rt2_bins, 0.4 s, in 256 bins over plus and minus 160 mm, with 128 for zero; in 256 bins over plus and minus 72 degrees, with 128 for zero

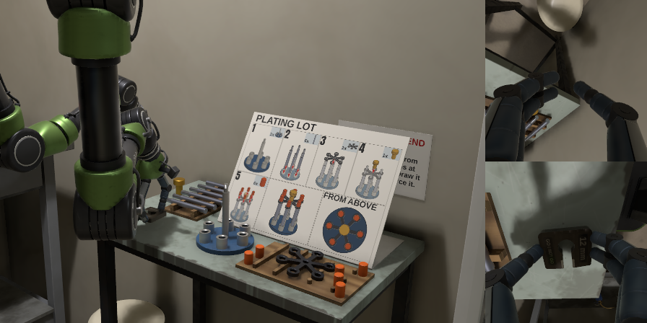R 427 30 883, -3 0 -100, -99 -11 3, 57, tips 0 -37 144, 12 37 146, -12 37 146. L 632 280 938, 21 -7 -97, 80 58 13, 18, tips 0 18 146, 12 -17 146, -12 -17 146. Camera -467 -916 1389, 77 58 -28, 61 -80 3

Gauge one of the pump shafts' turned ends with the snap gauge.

0 122 110 150 130 128 124 168 128 128 128 128 128 128 128 128 128 117 92 127 131 129 119 218 128 128 128 128 128 128 128 128 128
